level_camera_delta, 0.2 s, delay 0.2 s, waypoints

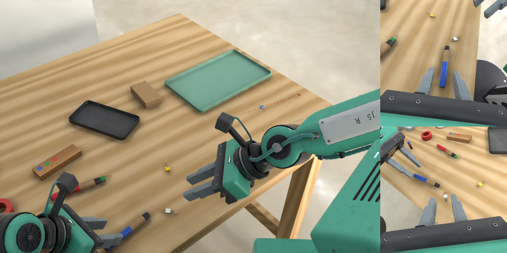R 5 614 494, -75 65 10, 14 0 99, 30. L -154 660 424, 50 71 50, 71 0 -70, 38. Camera 706, 0 68 73, 100 0 0

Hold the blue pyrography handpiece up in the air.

R500500500500499500500 L501509498499501500500
